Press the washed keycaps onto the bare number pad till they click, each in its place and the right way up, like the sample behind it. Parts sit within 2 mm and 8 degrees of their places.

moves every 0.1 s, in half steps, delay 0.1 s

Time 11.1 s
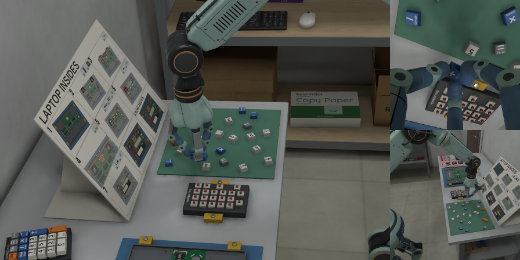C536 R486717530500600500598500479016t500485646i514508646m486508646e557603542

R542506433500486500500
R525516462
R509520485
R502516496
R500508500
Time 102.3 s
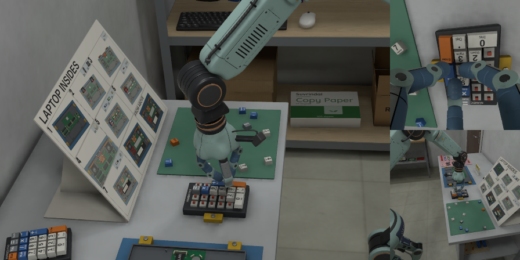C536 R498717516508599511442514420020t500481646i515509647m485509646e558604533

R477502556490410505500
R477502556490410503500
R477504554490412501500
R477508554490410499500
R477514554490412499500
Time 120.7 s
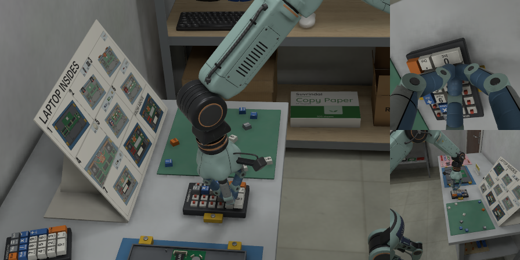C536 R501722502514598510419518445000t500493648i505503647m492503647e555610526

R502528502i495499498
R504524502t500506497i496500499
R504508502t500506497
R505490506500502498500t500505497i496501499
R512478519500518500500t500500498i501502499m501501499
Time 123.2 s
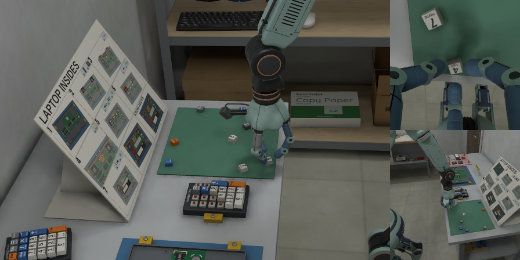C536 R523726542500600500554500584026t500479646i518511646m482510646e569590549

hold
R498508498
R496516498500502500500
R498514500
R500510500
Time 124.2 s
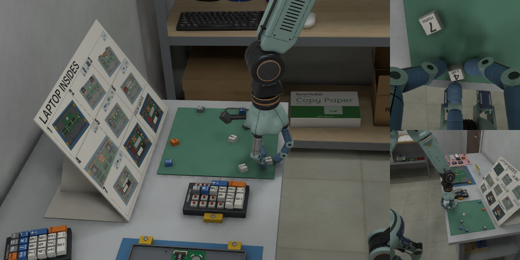C536 R523729541500600500554500584020t500483646i517510646m484509647e567592548

Rt500505500i496498500m504498500
Rt500505500i496498500m504498500
Rt500501500i500499500m501500500
Rt500502498i498498498m503498498
hold
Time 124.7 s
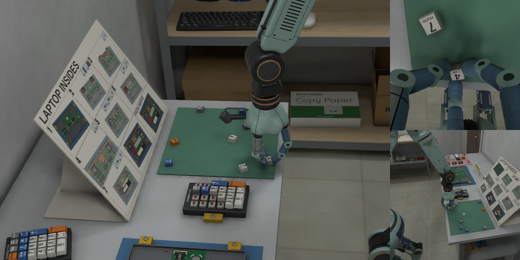C536 R523729541500600500554500584016t500485647i515509647m487508647e567592548

Rt500502499
R500496500m501498499
R500492500
R500486500
R500482500
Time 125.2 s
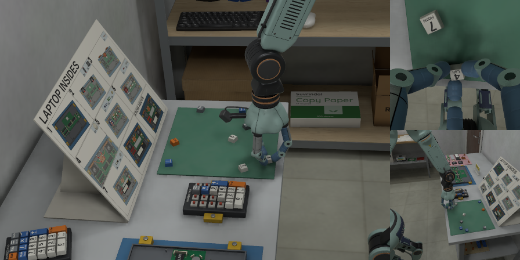C536 R523728541500600500554500584015t500485647i515509646m486507646e568591548

R500488500
hold
hold
R496486498500494500500
R495472492500484500500
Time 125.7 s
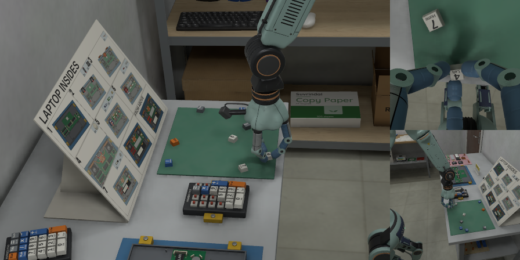C536 R523725541500600500553500585015t500485647i515509646m486507646e570589548

R486466479498456502500
R477470466494426501500i499499500m502500499
R471476459492408499500
R469484459492404499500
R468490457490402499500
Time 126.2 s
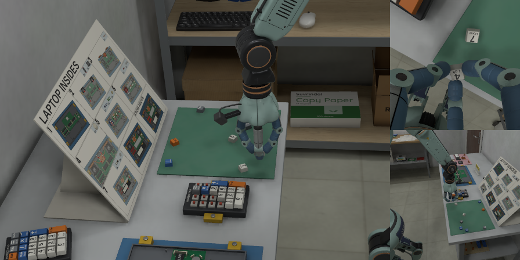C536 R517718532501600495489505599016t500485647i515509646m487508646e571589546

R470492457490402497500
R469494459492404497500
R468496457492400495500
R468498455495402494500
R468500455495402494500
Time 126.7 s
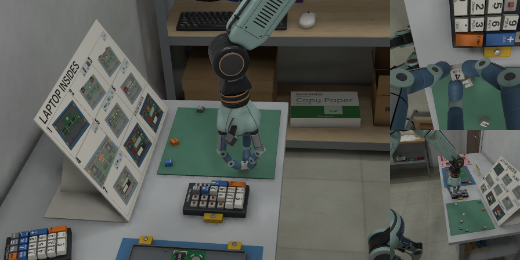C536 R509716521511599494415512552016t500485647i515509647m487508646e564595541

R468500455497400494500t500502499i497498499m501498500
R468500455497402494500
R468502455499402494500
R470506455501406494500
R470514453503414494500
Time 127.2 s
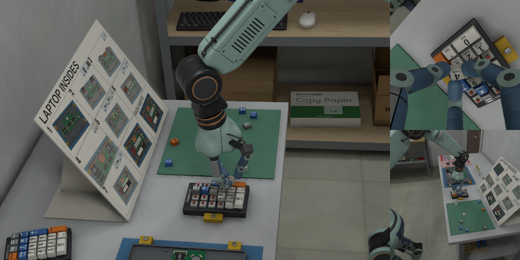C536 R500716509518598507408519465015t500485647i515509646m486508647e556606531

R472522455503426494500
R482526472502456498500
R493526489500484500500
R498516500
R500508500
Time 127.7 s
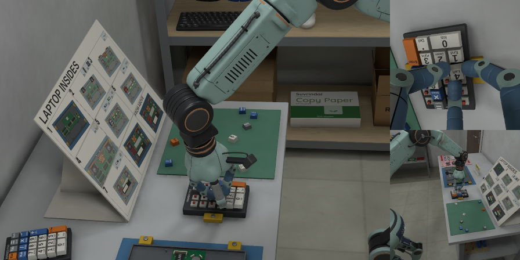C536 R496722503516598515427522435015t500485647i515509646m486508647e552615525

R500502500
hold
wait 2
R498500500i498499499m503499499
hold
hold
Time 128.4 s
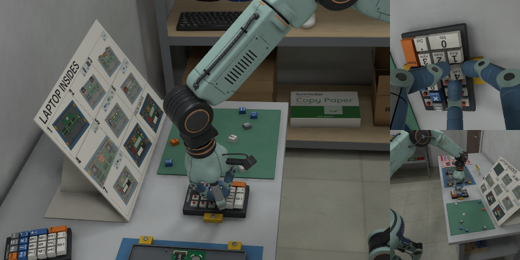C536 R496722503516598514427522435015t500485647i515509646m487508647e552615525

hold
R500502500
R500506500
hold
Ri499498499m501499499
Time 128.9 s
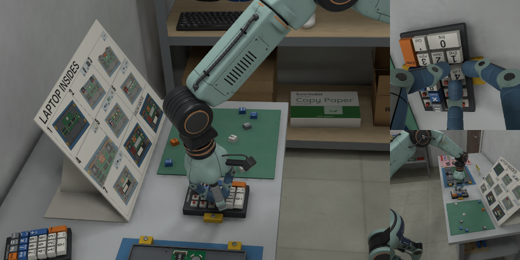C536 R496723503516598514427522435015t500485647i515509646m487508647e552616524

Rt500501500i500499500
Rt500499500i501501500m499501500
Rt500497500i503502500m497502500
Rt500497500
hold
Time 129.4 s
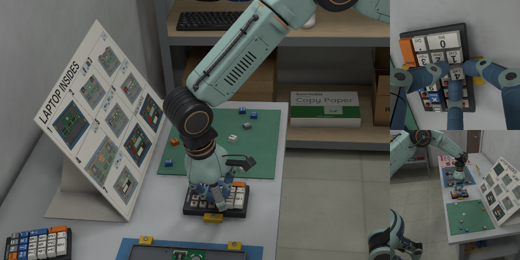C536 R496723503516598514427522435020t500483647i517510646m485509646e552615524

Ri499500500
R500492500m498501501
R500484500t500506500i496497500m503498501
R504484500498500504500i496497500
R506488503496500506500t500506500i496497500m505497500
Rt500506500i496497500m505496500
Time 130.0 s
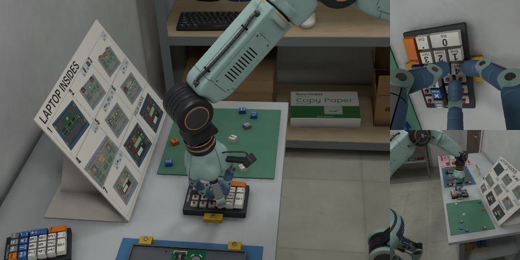C536 R496720503514598513427520435014t500487647i514508647m487508647e554612526

R500498500t500506500i496498500m505497500
Rt500506500i495498500m505497500
Rt500505500i495498500m506497499
R500500500500502500500i495497500m505497499
R500504500500520500500t500502499i495497500
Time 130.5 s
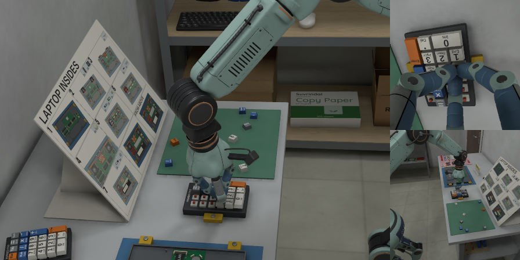C536 R496720503514598512426519435001t500494648i509505647m493505648e554612526

R498506500500536500500t500504498i497498498m504497497
R498508500500528500500i497498497m505496497
R500508502500508500500i497498497
R502506500500480500500i496497498m506496497
R502502500500460500500t500504498
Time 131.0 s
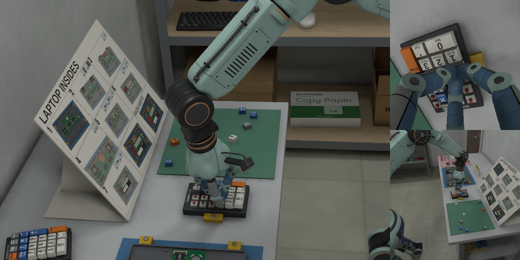C536 R496721503515598510417518447000t500494648i508505647m494504648e553613526

R502502500500450500500
R502502498500452500500
R500496498500470500500m505497498
R500490500500488500500
R500490500m505497497
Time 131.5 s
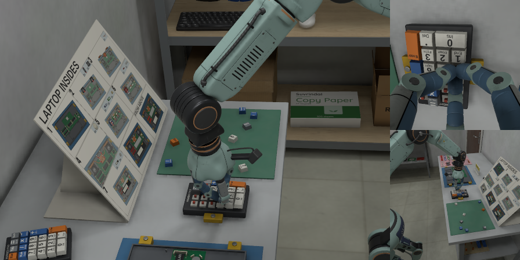C536 R496721503511598515440518422000t500494648i508505647m493505648e555611525

hold
hold
hold
R500506500t500503498
R500512500
R500518500
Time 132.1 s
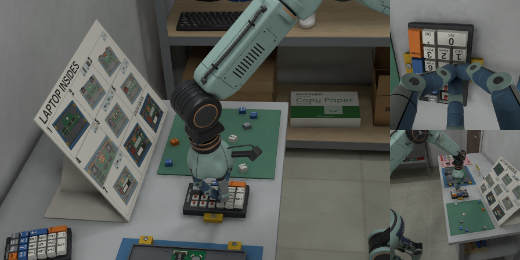C536 R496721503511598515440518422000t500494647i508505647m494505648e555612525

R500522500
R500526502m504499498
R502528502
R502528502500500498500m503500499
R502524502m503501499
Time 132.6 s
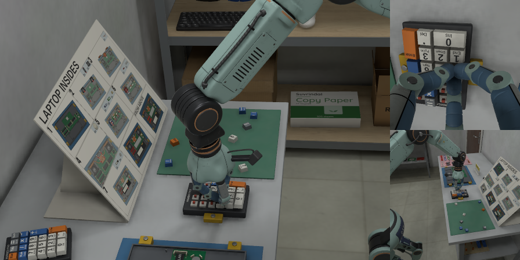C536 R496722502510598514440517422000t500492648i507502646m494502646e554612525

R502508502t500504497
R503488506i497501500
R504476520500502500500t500499498i501502500m499503500
R505470541498508502500t500490500i507505500m492506501
R510482573496522504500t500485500i510506500m488508500
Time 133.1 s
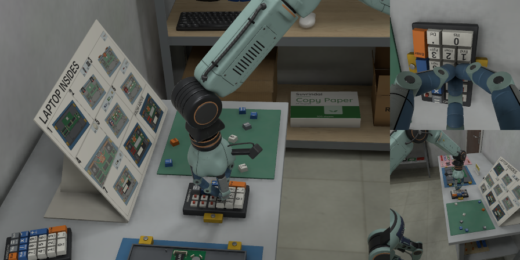C536 R497718507511599513438517423004t500490646i509505646m492506646e556608528

R511492601494536505500i510506500
R514498616493542507500
R517498626493546507500t500498500m497501500
R517500628495546508500
R516502624495546510500t500501500
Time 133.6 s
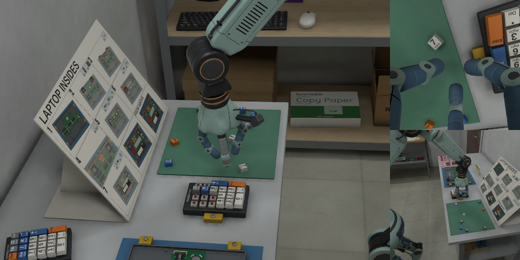C536 R501718538507600504413508451028t500477647i518511646m481512646e560598546

R516506618497544510500m500499500
R517512610499540510500
R513524583499528508500t500501500
R507532557500518504500
R503534530
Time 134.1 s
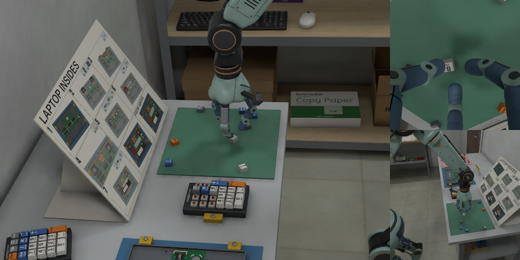C536 R504722563500600500402500481026t500479646i518511646m481511646e562596559

R499526510
R500514500
R500504498
hold
hold
R500510498500502500500
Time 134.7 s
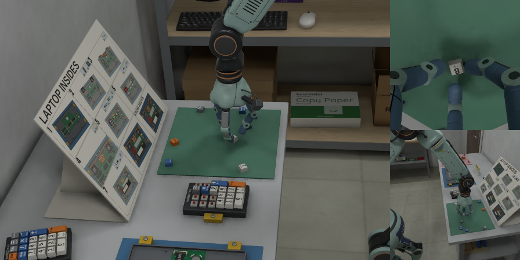C536 R504726565500600500402500481026t500479646i518511646m481511646e561598559

R500518498
R500516500
R500508500
R500504500
hold
